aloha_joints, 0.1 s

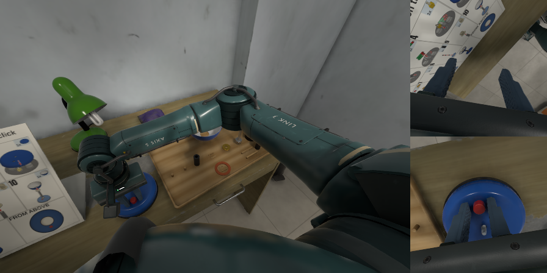R joints 81 -1 -97 91 -99 84 82, 363 93 51, 0 0 -100, -19 98 0, 26. L joints 111 73 -84 109 105 -112 -20, 381 361 300, 1 0 -100, -85 -52 -1, 64. Torso joints 322. Base. Head -22 45. Camera 105 -30 502, 66 -26 -71, -37 -93 0
[1.945, 1.270, -1.472, 1.894, 1.827, -1.954, -0.346, 0.58, 1.415, -0.011, -1.689, 1.586, -1.734, 1.459, 1.429, 0.23, 0.322, 0.000, 0.000, 0.000, -0.380, 0.784]

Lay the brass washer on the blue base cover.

[1.945, 1.268, -1.472, 1.894, 1.827, -1.954, -0.345, 0.58, 1.458, 0.036, -1.651, 1.638, -1.693, 1.494, 1.398, 0.41, 0.322, 0.000, 0.000, 0.000, -0.379, 0.784]
